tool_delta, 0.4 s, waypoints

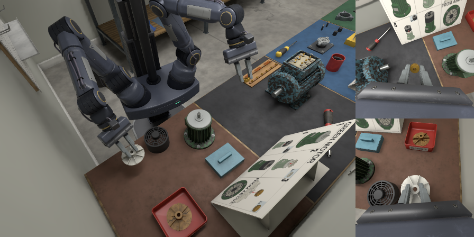R -231 681 401, 41 84 -35, -65 0 -76, 23. L 210 570 635, 26 85 -46, -95 15 -26, 25. Base. Camera 795, -7 78 62, 100 9 0

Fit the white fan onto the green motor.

R595382445517500473477 L500500500500500500492 B500500500
